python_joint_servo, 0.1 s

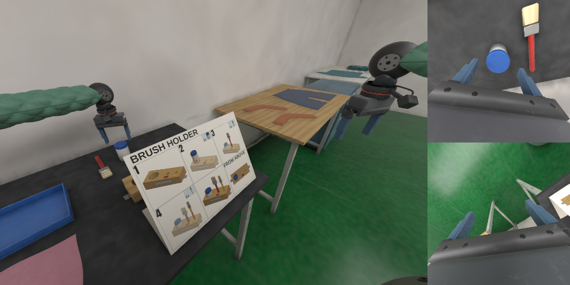R joints 31 119 -25 126 116 -82 20, 456 -582 251, 0 0 -100, 0 100 0, 110. L joints 101 41 -101 88 99 -86 46, 875 237 114, 0 0 -100, 0 100 0, 85. Torso joints 527. Base. Camera 145 -26 507, 81 -22 -55, -27 -96 0
right.servo_j([0.539, 2.085, -0.436, 2.198, 2.017, -1.439, 0.354])
right.gripper.move(0.110)
left.servo_j([1.768, 0.719, -1.771, 1.537, 1.722, -1.502, 0.800])
left.gripper.move(0.085)
torso.move(0.527)
base.move(0.000, 0.000, 0.000)

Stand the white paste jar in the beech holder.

left.servo_j([1.764, 0.721, -1.772, 1.541, 1.717, -1.497, 0.802])
